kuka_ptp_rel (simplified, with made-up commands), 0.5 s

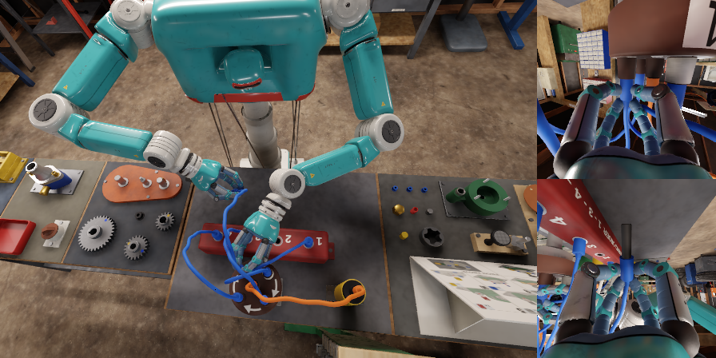R joints 66 47 -71 114 72 -41 -39, 427 -9 1004, 18 70 -70, -55 66 51, 15, tips 0 -17 122, 18 0 121, 0 12 122, -10 0 122. L joints 49 27 -51 93 2 -41 10, 624 31 1036, 85 -46 -26, 17 70 -69, 16, tips 0 16 123, 17 0 123, 0 -13 123, -13 0 123. Torso joints 512. Base. Camera 708 143 1628, -45 -9 -89, -5 100 -8

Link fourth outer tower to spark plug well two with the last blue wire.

R: PTP_REL {A1 0.03, A2 -0.06, A3 0.00, A4 0.01, A5 -0.07, A6 -0.05, A7 0.09}
R: GRIP(0.9)
L: PTP_REL {A1 -1.18, A2 4.97, A3 -0.26, A4 9.56, A5 4.67, A6 -6.68, A7 -0.91}
L: GRIP(29.7)
L: SET_thumb({thumb_x 0.0, thumb_y 9.1, thumb_z 2.2})
L: SET_index({index_x 10.1, index_y 0.0, index_z 3.0})
L: SET_middle({middle_x 0.0, middle_y -12.9, middle_z 3.1})
L: SET_ring({ring_x -14.6, ring_y 0.0, ring_z 3.7})
